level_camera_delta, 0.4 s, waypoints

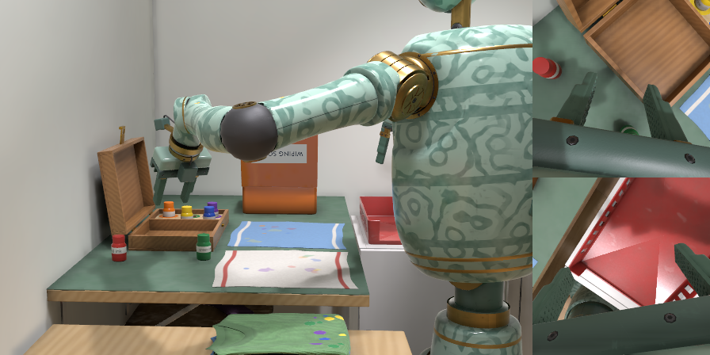R 339 244 1929, -18 97 18, 70 0 71, 110. L -200 275 1506, -29 85 44, 85 1 53, 52. Base. Camera 399, 0 15 99, 100 0 0

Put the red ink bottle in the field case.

R500500500 L420527431499471500500
